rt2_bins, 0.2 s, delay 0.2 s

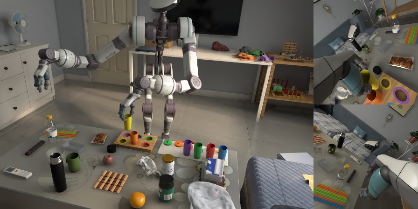R 520 -852 354, 7 -1 -100, 96 -25 7, 27, tips 21 25 153, 22 90 154, 9 54 93. L 696 -258 223, 0 0 -100, -71 70 0, 45, tips 21 -24 153, 30 -90 154, 5 -88 154. Camera 2145 -167 967, -91 7 -41, 6 100 3

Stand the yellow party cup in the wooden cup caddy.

0 128 128 128 128 128 128 198 128 128 128 128 128 128 128 128 128 126 122 105 129 128 128 191 128 128 128 128 128 128 128 128 128
